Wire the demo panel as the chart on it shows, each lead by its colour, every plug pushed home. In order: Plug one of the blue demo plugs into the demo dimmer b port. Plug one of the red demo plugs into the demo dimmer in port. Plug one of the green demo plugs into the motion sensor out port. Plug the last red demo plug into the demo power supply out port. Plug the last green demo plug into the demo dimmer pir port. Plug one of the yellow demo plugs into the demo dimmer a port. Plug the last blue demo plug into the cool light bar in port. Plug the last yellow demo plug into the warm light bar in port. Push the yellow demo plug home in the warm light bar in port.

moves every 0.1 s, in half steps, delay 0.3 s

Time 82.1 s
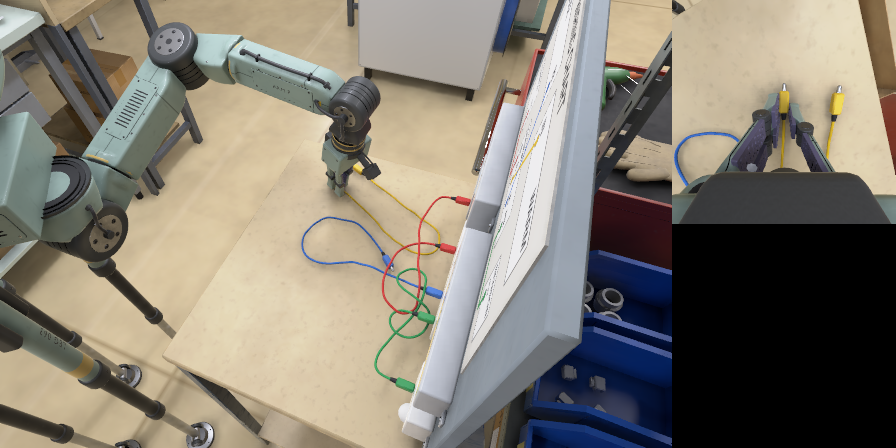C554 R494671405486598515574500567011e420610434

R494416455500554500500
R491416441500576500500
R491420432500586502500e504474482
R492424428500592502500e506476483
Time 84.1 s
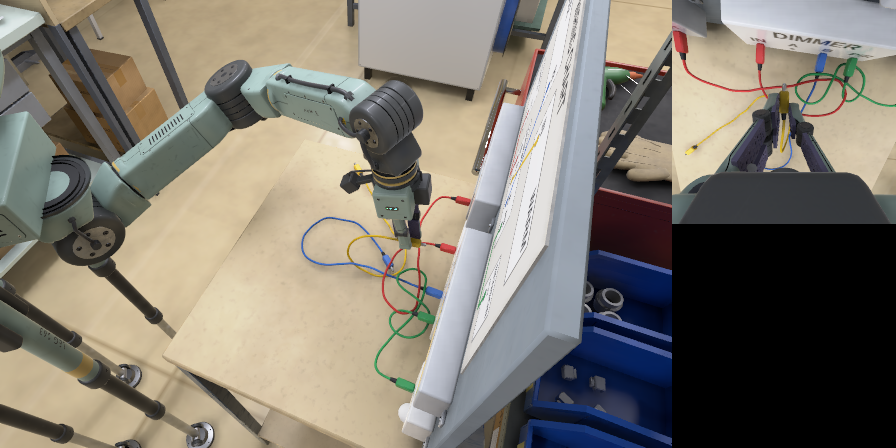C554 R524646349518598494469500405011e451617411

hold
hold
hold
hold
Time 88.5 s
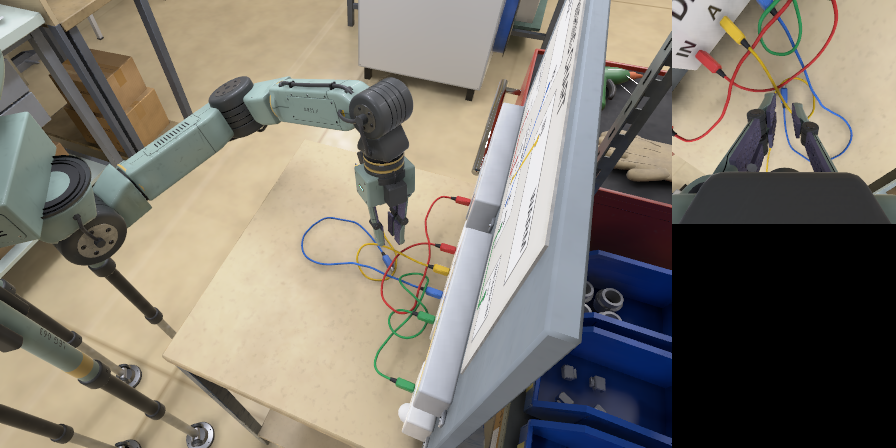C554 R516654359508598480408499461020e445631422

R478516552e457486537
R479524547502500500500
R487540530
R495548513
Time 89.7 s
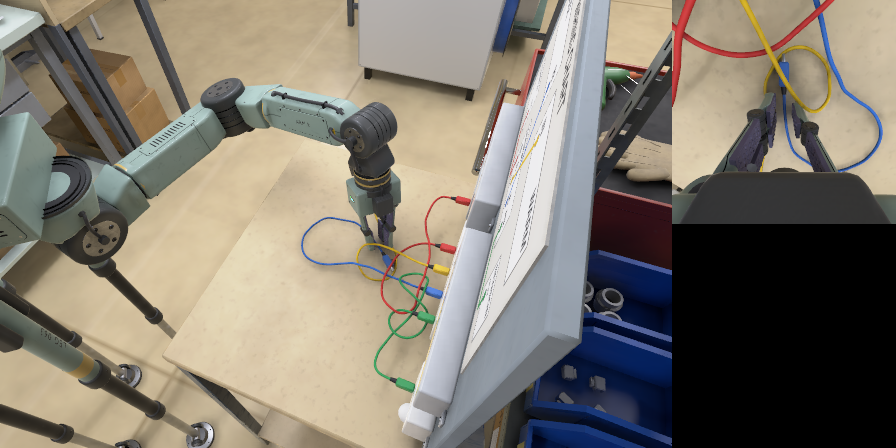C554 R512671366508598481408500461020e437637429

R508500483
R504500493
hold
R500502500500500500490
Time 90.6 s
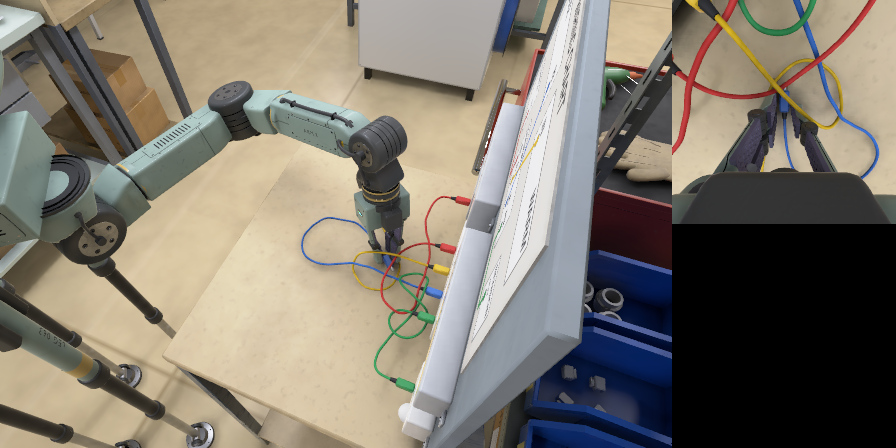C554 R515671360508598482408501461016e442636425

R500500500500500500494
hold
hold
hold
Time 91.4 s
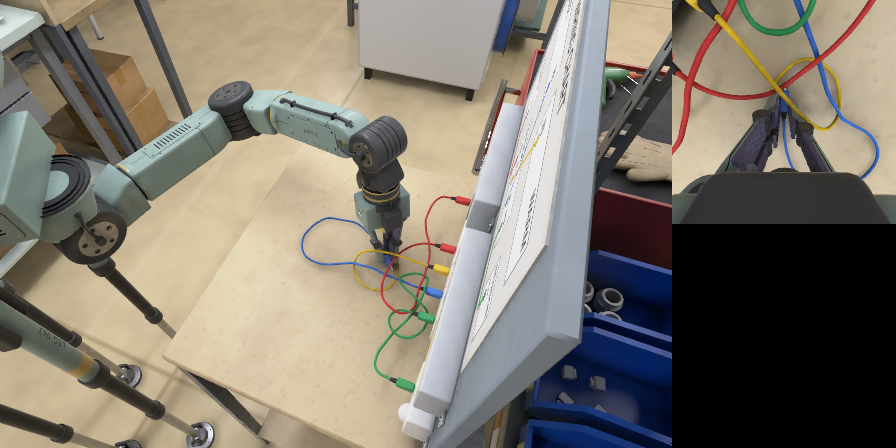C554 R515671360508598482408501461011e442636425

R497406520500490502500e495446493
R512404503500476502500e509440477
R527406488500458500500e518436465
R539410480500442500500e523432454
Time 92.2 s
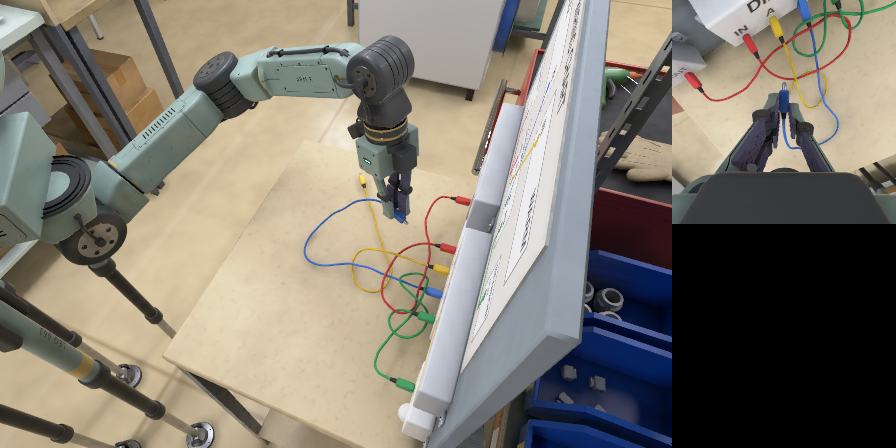C554 R519639363513598485426499433011e442617421

R550462477500466498500
R541490483500486498500
R522504493
R509502498
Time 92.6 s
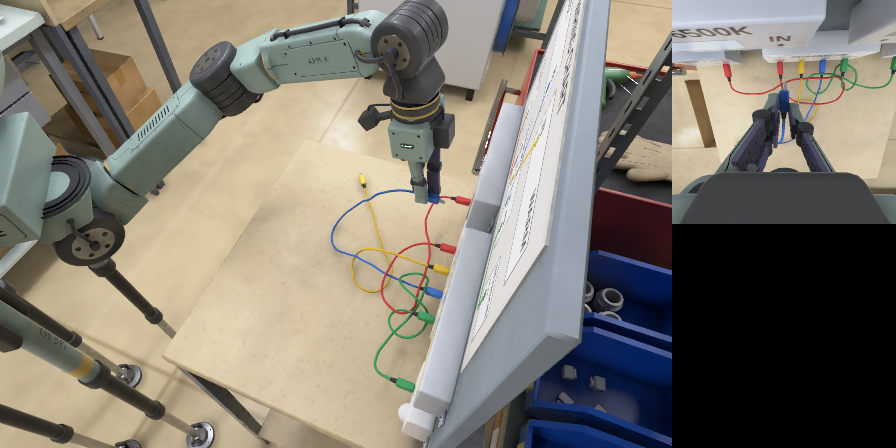C554 R529623358518598491460499408011e448604406

hold
hold
hold
hold
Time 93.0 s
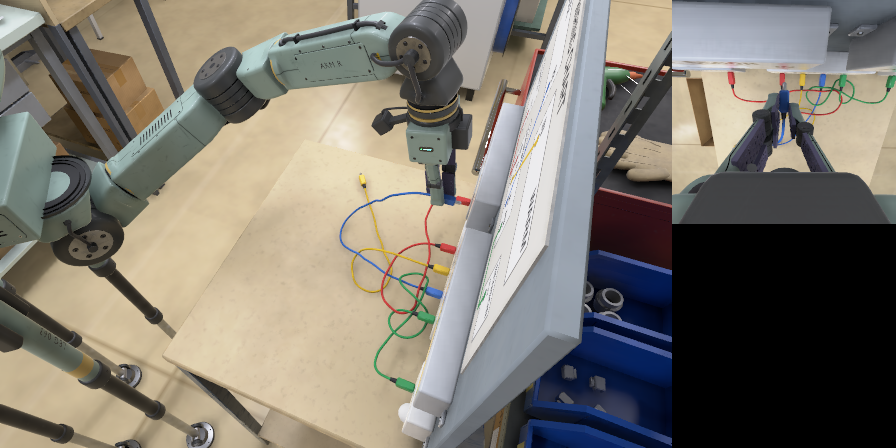C554 R533623357519598492463500407011e451603400

hold
R510502494
R519504490
R523504489
R520500492500500498500
R516500493499500496500
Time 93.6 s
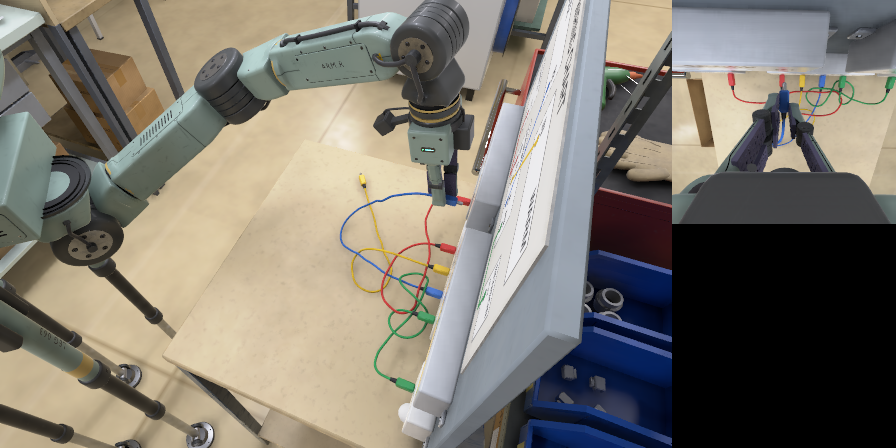C554 R535623356519598492462500407011e451604400

R514502491
R516500491499500496500
R518500492499500496500
R518502492
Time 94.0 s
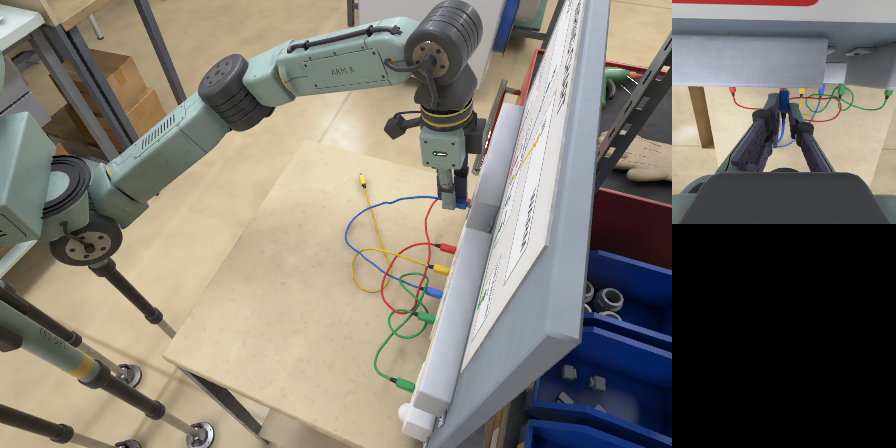C554 R538623355520598492463500407011e454604396

R510500494
R505500497498500498500
R498500500500500500500
hold
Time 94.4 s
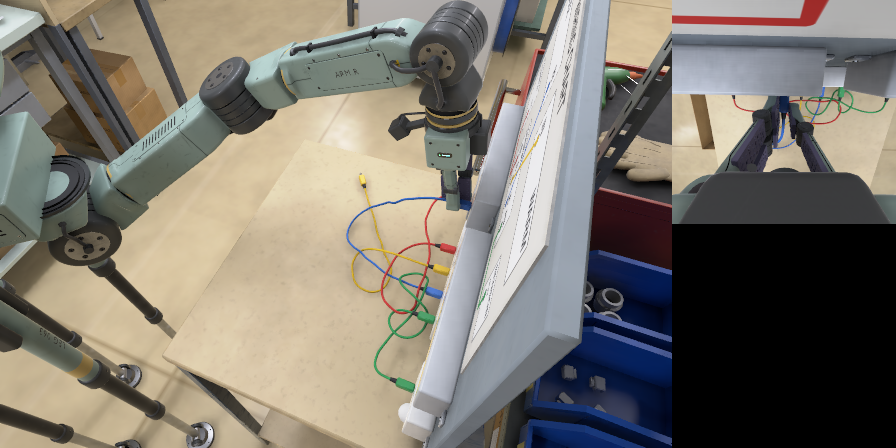C554 R539623354519598492463500407011e455604394

R498500500
hold
hold
R498500500500502500510
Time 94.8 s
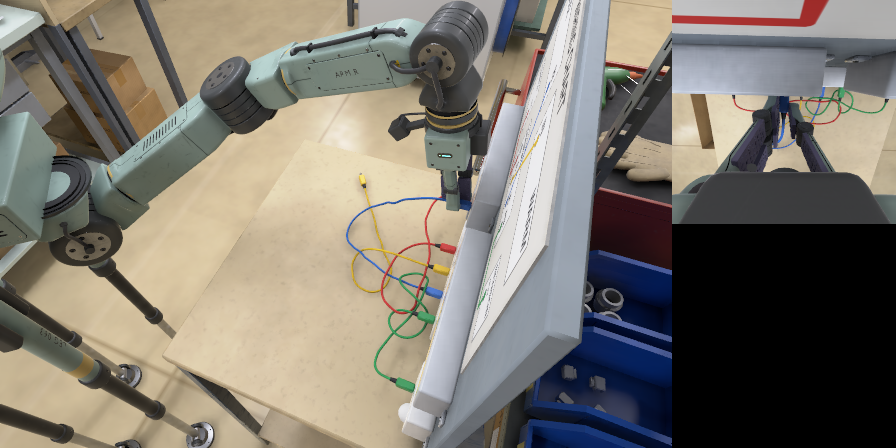C554 R539623354520598492463500407011e455604394

R498500500500502500509
hold
hold
hold
hold
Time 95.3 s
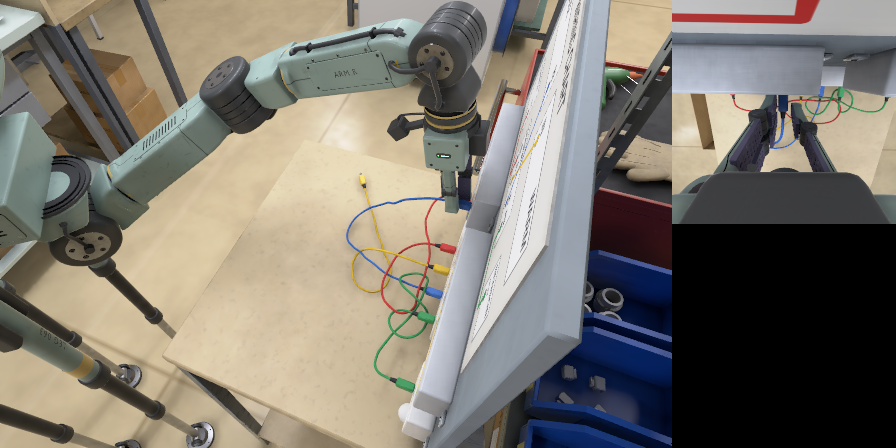C554 R539623354520598492462500407020e454604394

R486482507500498500500
R472468516498494502500e479478518
R448472537498476500500
R432494556500458500500
R422516570500442500500
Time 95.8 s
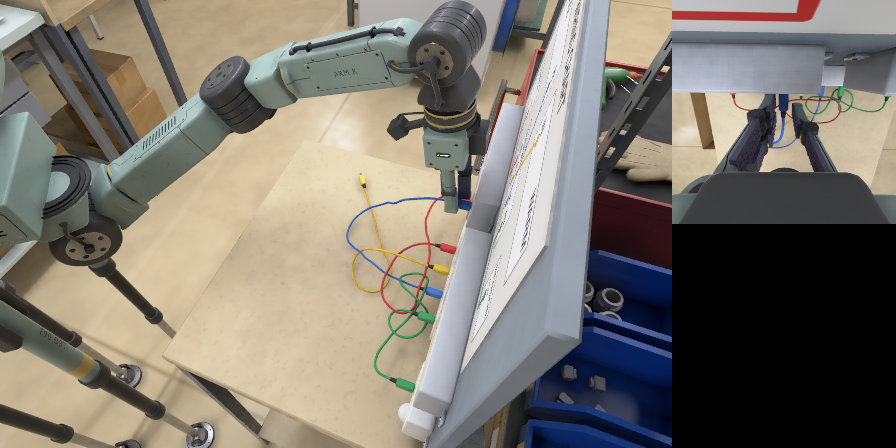C554 R538623355519598492463500407020e454604395

R423532575500434502500e427496586
R425540577500430502500e425496577
R427542576500428502500e428496565
R431548579500422502500e429498558
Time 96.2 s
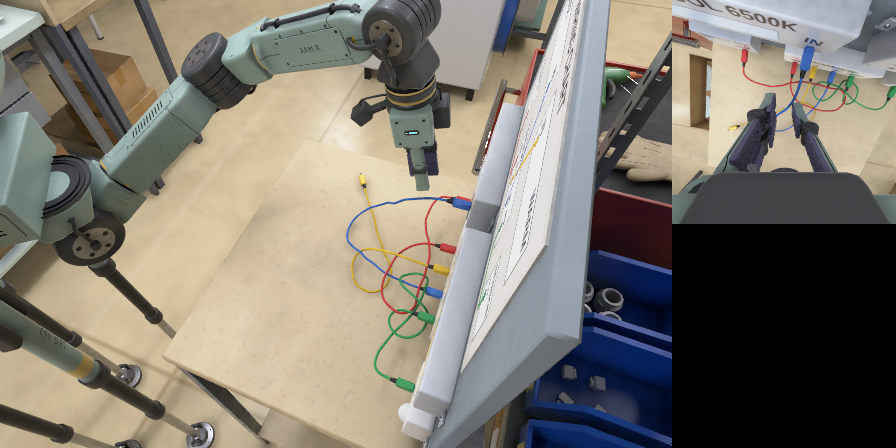C554 R526620365522598497488500401020e444601409

R437554580500416502500e436498547
R452562577499410504500e449502535
R465570572500408502500e474526531
R485576564500406502500e497534522
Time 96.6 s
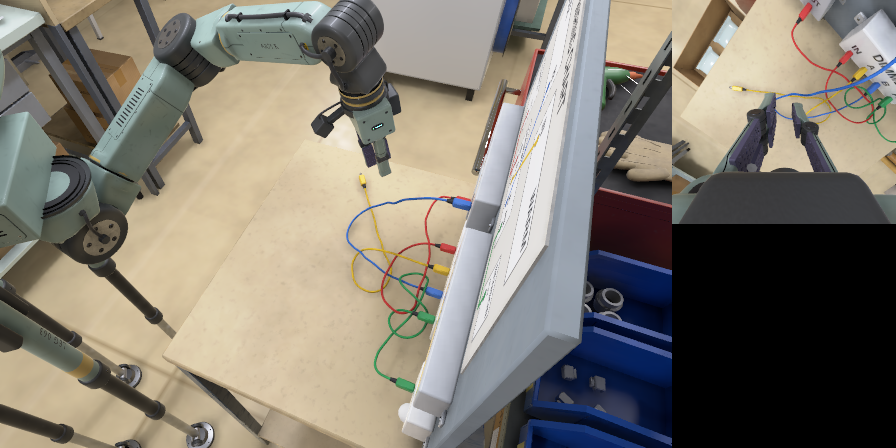C554 R511629380520598508538500408020e428600423

R501580558500406502500e510528510
R513576550500408502500e519518498
R516576547502412500500e524520495
R516564537502430500500e521520497
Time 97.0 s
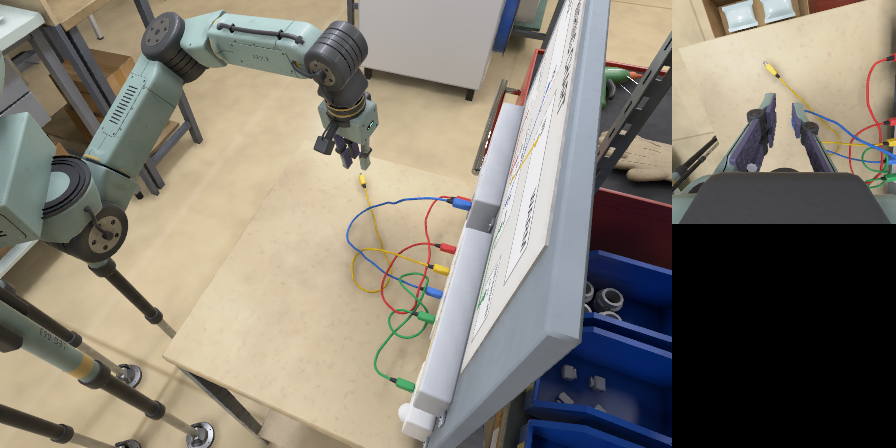C554 R503643395511598518586499450020e421604430

R513544525500450500500e515514497
R505522513500474498500
hold
R500500500
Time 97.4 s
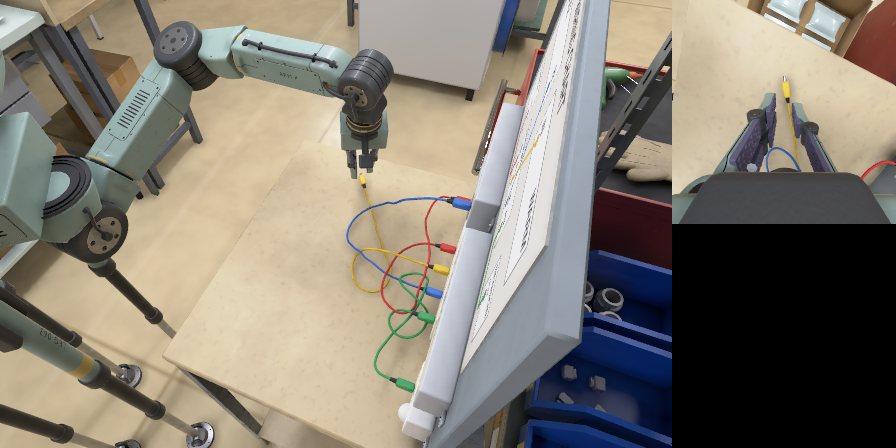C554 R506658405498598521600501507020e426608430

R500498498500500500500
hold
R500500500
hold
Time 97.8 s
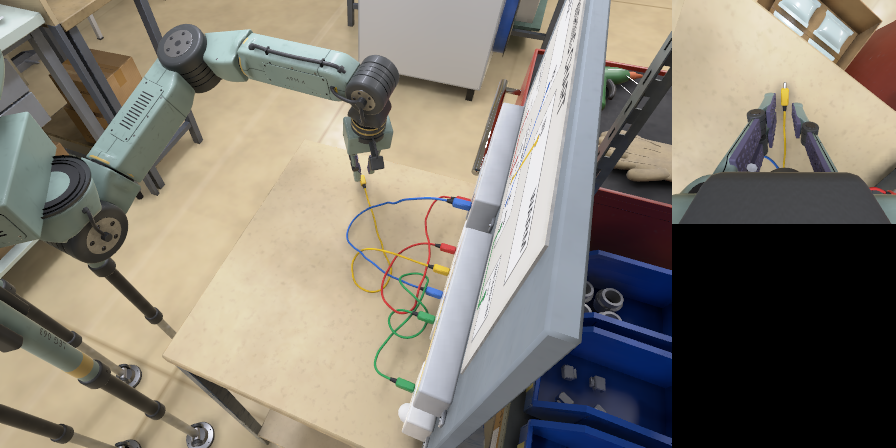C554 R507661406496598520598500518020e426609430

hold
R502520500
R502538500500502500500
R500546500
R500538500
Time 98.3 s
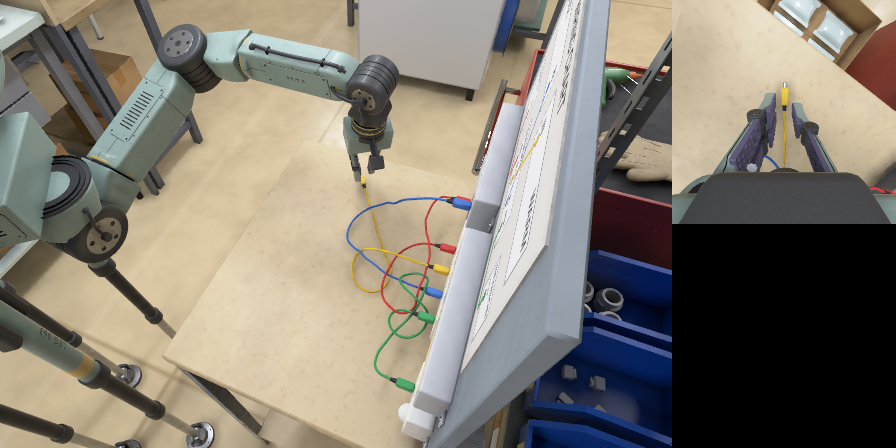C554 R507661406496598520598500518020e427609430

R500526500
R500518500
hold
R500504500
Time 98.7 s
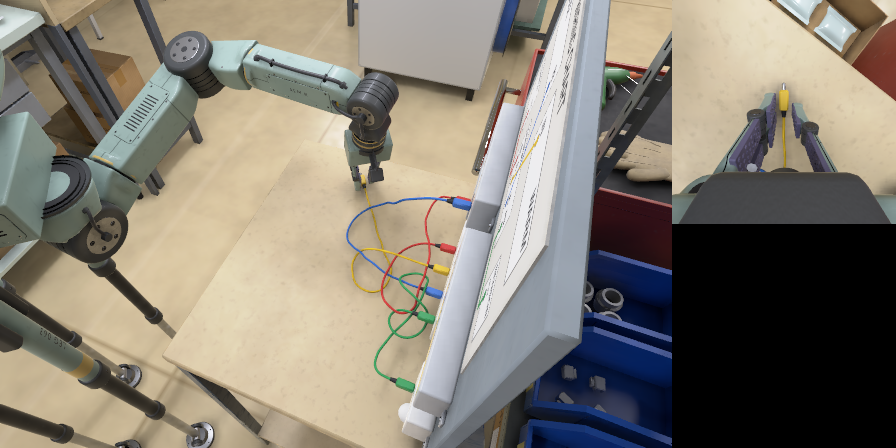C554 R507669406496598520598500518020e427613431

hold
R500502500498500500480
hold
R500500500500500500500
R500500500
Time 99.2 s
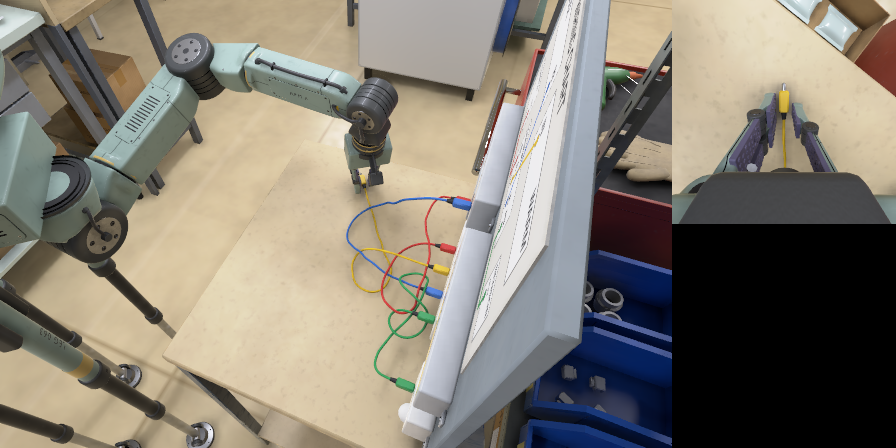C554 R507671406496598520598500518020e427614432

hold
hold
hold
hold
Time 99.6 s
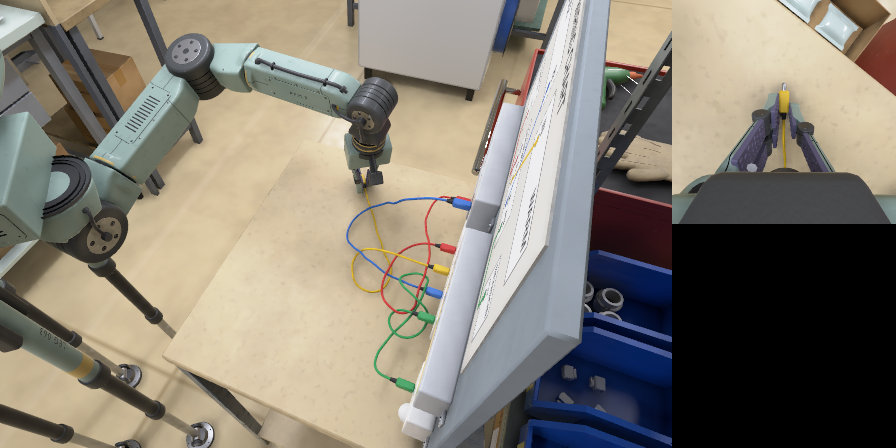C554 R507671406496598520598500518012e427614432

hold
hold
R500478500
R497452495500506500500e494472492
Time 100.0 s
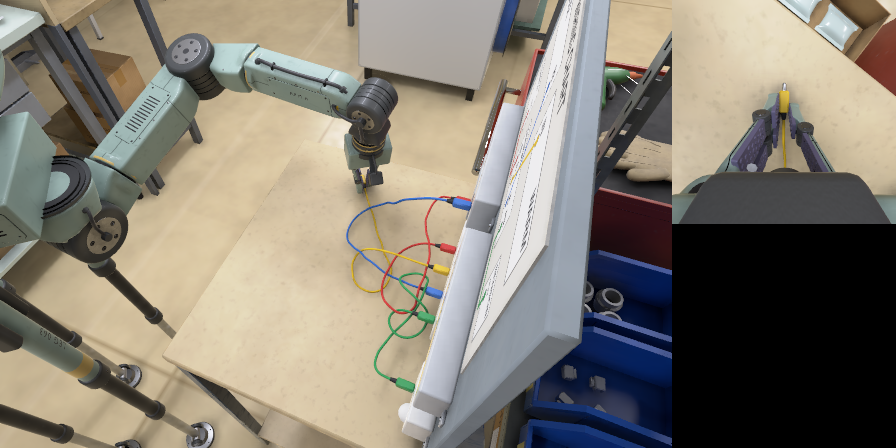C554 R507671406496598520598500518011e427614432

R485430474500530500500e485462493
R473426449500556500500e478464497
R463430430500578500500e475472502
R461436421500588502500e479482503
R466440414500590502500e492488498
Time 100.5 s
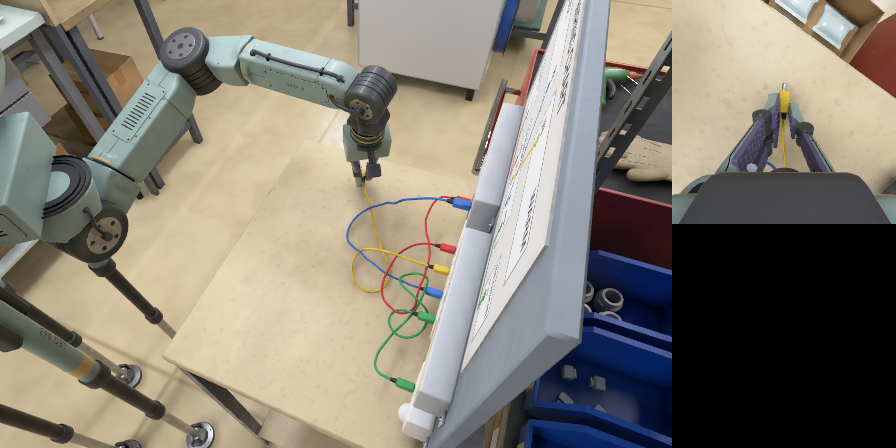C554 R506663405498598520600500510011e426610431

R478442409500590502500e508494492
R492442400500590502500e527496482
R506446401500586502500e541498472
R523450401498580502500e554498463
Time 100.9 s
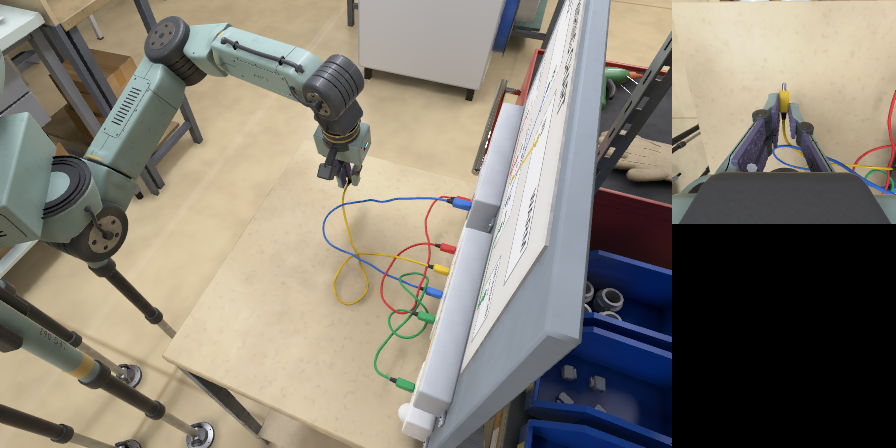C554 R499649389510598518588500453011e421606431

R533452401498576502500e562498453
R542456405500570500500e564498445
R548460406500566500500e564496437
R552460407498564500500e563496430
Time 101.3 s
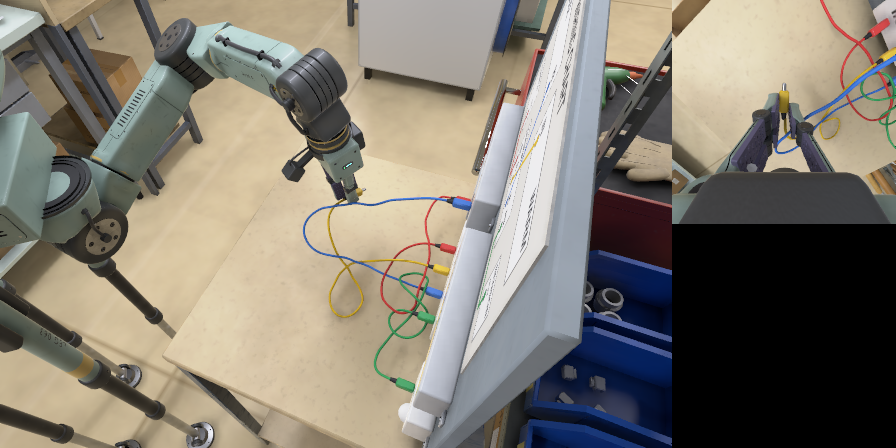C554 R499638369518598509545500411011e429605426

R552460407498562498500e560496426
R555464410498558498500e557498421
R556470418500552498500e549496419
R553484440500534498500
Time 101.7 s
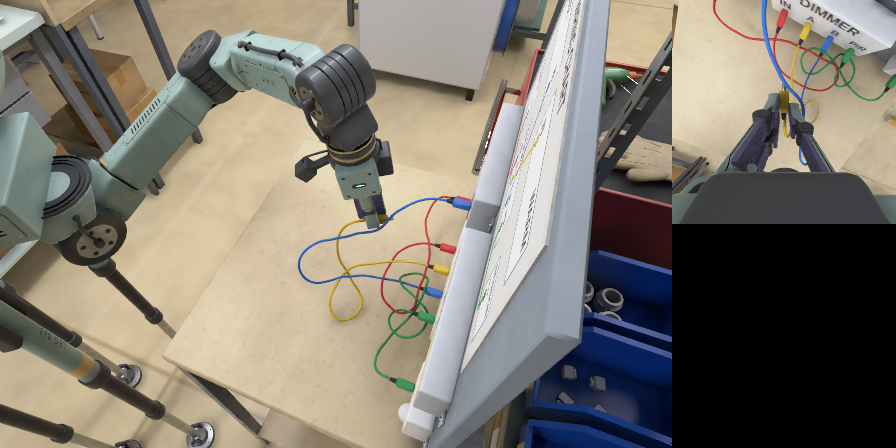C554 R509629349519598500498500400011e443604412

R544498467
R527502488498502498500
hold
hold
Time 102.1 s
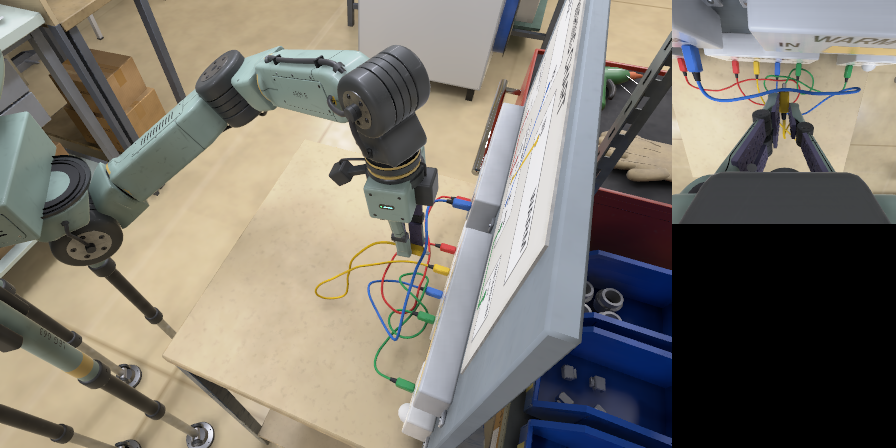C554 R520623333517598493463500407011e453603396

hold
hold
hold
hold
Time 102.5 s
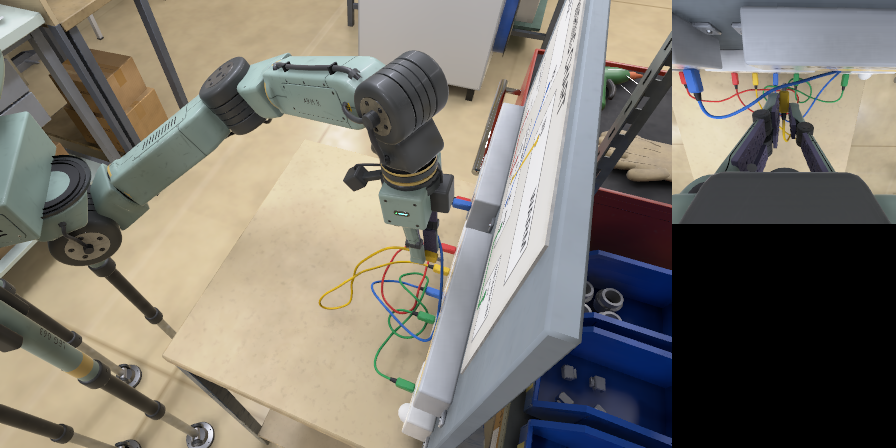C554 R523623331518598492462500408011e455603393

hold
hold
hold
hold
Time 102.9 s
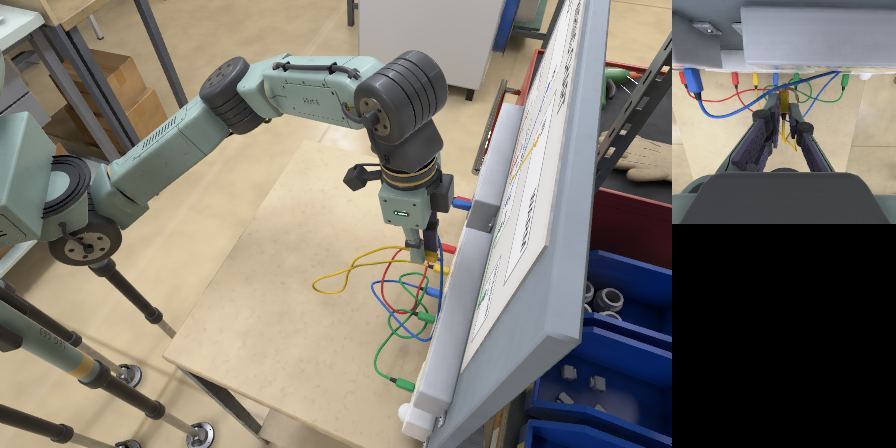C554 R523623331518598492462500407011e455603393

hold
hold
hold
hold
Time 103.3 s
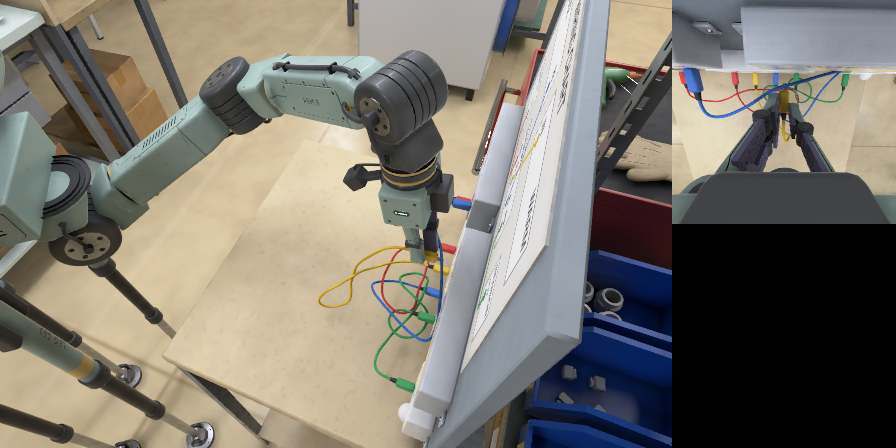C554 R523623331518598492462500407011e455603393

hold
hold
hold
R511502496
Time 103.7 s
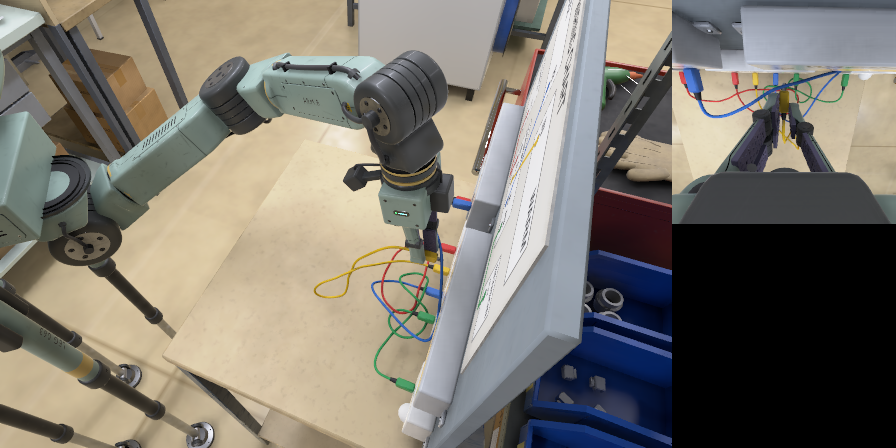C554 R523623331518598492462500407011e455603393

R520502492500500498500
R523502491
R520500492
R516500493499500496500
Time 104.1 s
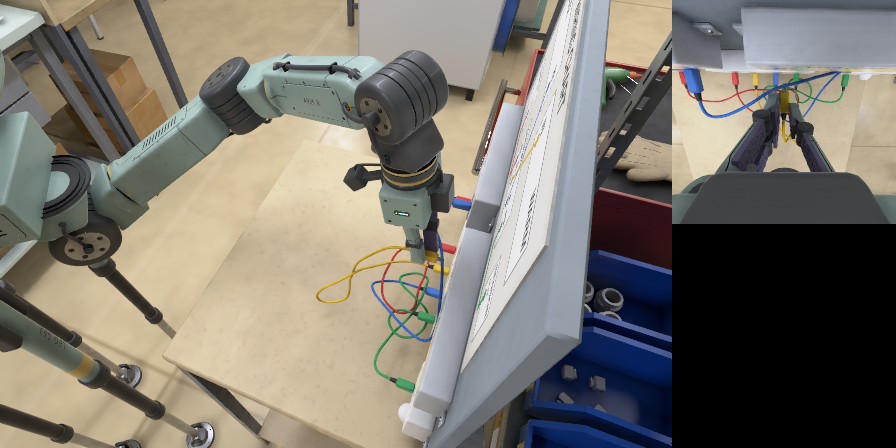C554 R523623331518598492462500407011e455603393

R516500493
R518500492497500495500
R520500492497500495500
hold
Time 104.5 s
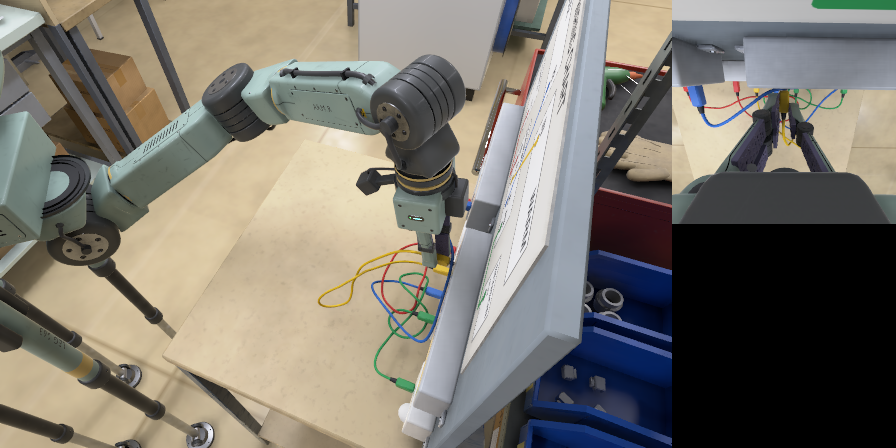C554 R527623329519598493462500407011e457604389

hold
R509500498498500498500
R502500498500500500500
R502500498
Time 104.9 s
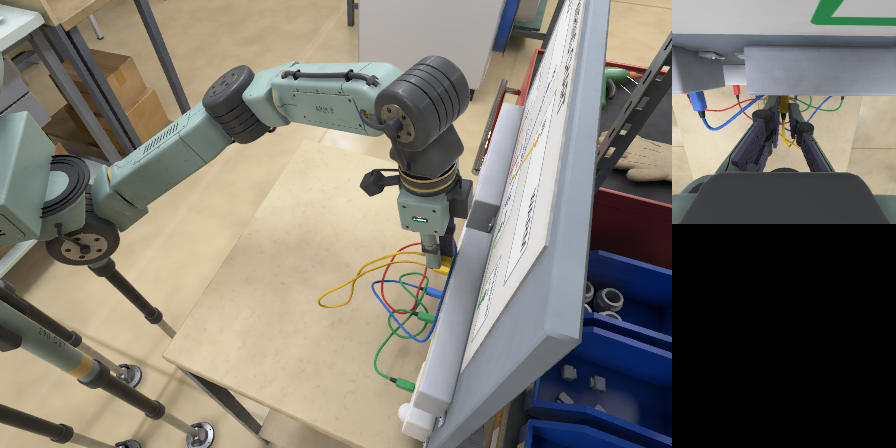C554 R528623329519598492462500408011e457604388

R502500498
hold
hold
R502500498500498500500
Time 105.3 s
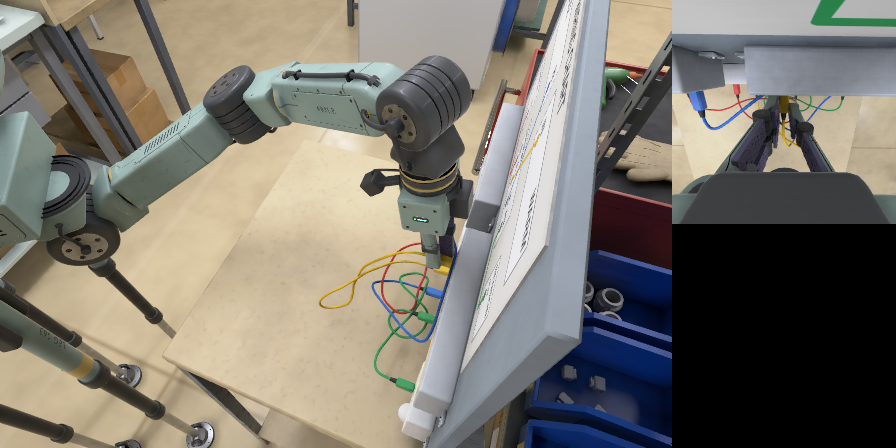C554 R528623329518598493462500408011e457604388

R503500497502496502500
R507500495
R512500494
R513502495
hold
R506502499498500498500
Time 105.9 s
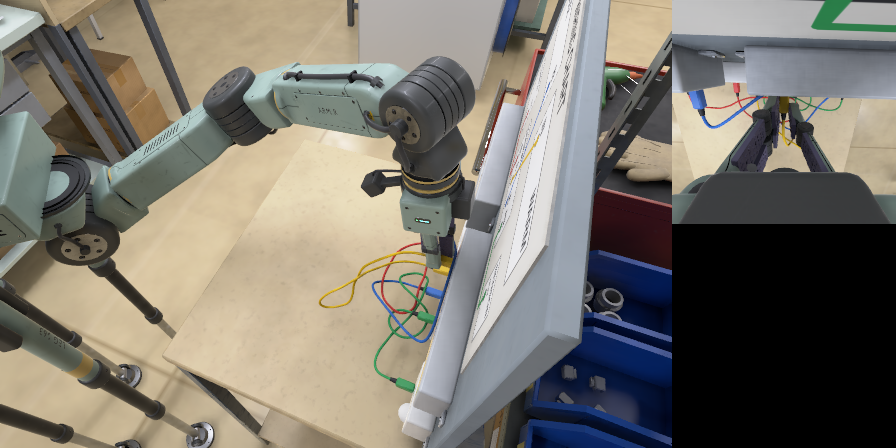C554 R528623329517598494464500407011e458603386

R500500500500500500500
R498500502
hold
hold
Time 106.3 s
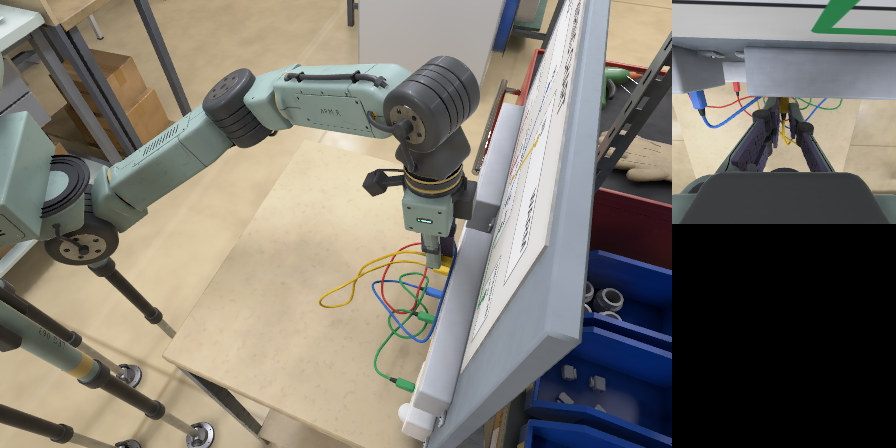C554 R528623329516599494463500407011e458604385

R500500500500500502500
hold
R500500500500500500510
R500500500500500500509
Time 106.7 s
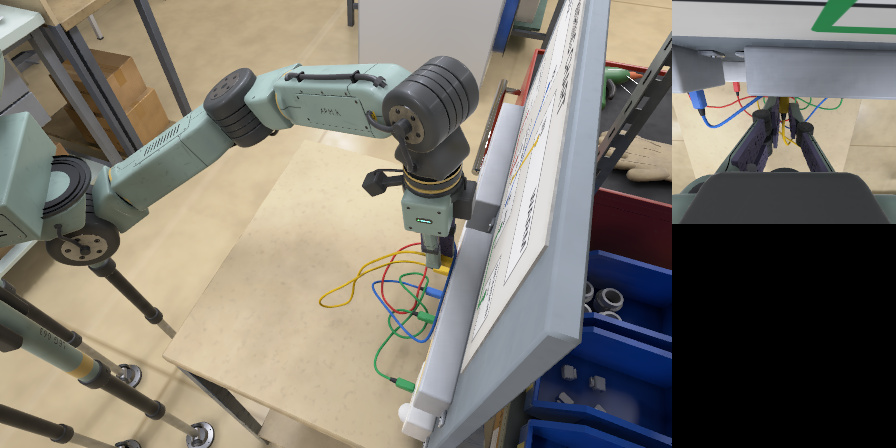C554 R528623329516599494463500407011e458603386

hold
hold
hold
hold
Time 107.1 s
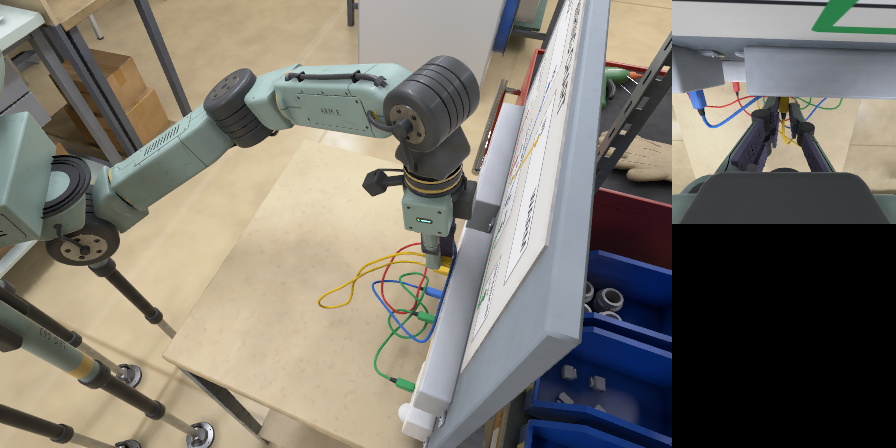C554 R528623329515599494463500407013e458604385

hold
R488484506e490486506
R475466513e482478514
R452446520499500496500e472472533
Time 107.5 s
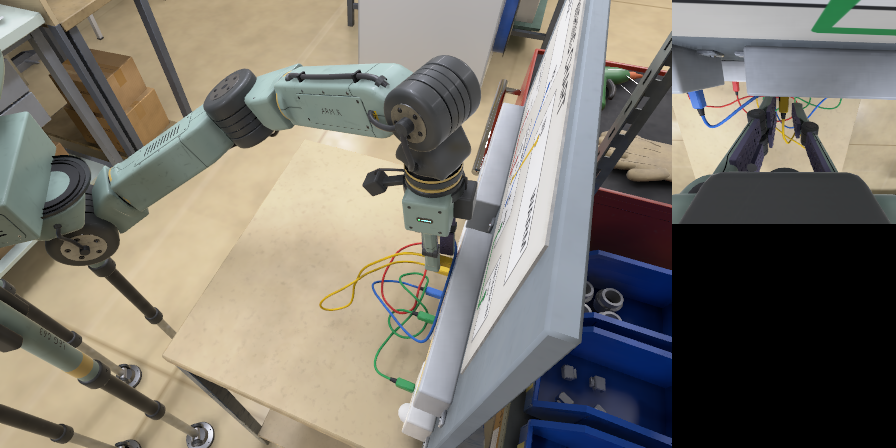C554 R528623329515599494463500407020e458604385

R437438525497500493540e465472547
R427438531496500491540e456474560
R423440534496500489540e450476566
R423444534494500488540e449480562
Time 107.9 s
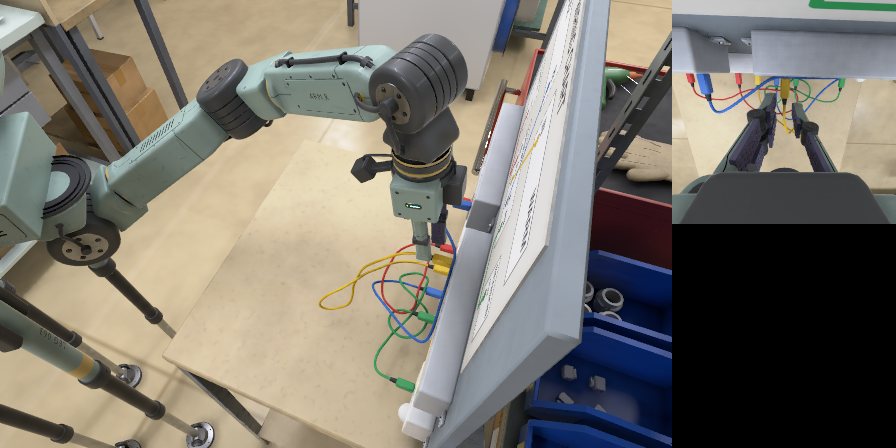C554 R523617331516598494463500407020e455600389

R425448530494500490538
R439458525495500493500
R459472517497500495500
R480486508
